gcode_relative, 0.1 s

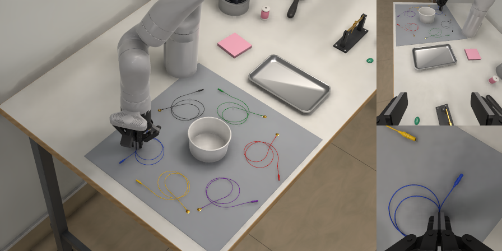R 169 -635 25, 0 0 -100, -89 -45 0, 0. L 415 72 245, -28 -69 -66, -95 27 12, 85. Camera 900 -1356 1322, -39 50 -77, 76 65 3

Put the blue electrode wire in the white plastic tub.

G4 P0
